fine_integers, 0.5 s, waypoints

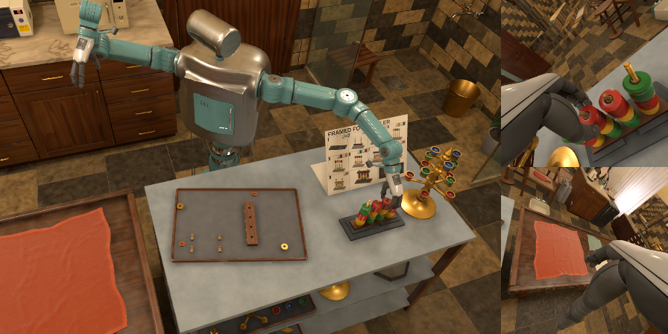R 445 -363 1315, 0 0 -100, 100 0 0, 96, tips 15 -12 123, 21 106 124, 4 106 125. L 265 824 949, 1 -1 -100, -72 -69 0, 34, tips 15 -21 124, 24 -69 126, 7 -70 126. Base. Camera 1449 569 2281, -64 -18 -75, -35 94 7
44469,-36309,131465,-22207,-22219,1,9600,1504,-1201,12308,2121,10562,12426,405,10631,12533,26491,82374,94885,28851,-12287,225,3407,1463,-2070,12449,2414,-6932,12565,691,-7022,12587,0,0,0

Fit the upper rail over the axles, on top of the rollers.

44470,-36299,131476,-22218,-22202,11,9600,1500,-1198,12309,2123,10560,12426,403,10630,12534,26644,81940,98455,28918,-12331,274,5976,1461,-869,12446,2413,-8411,12511,694,-8493,12537,-24,9,6
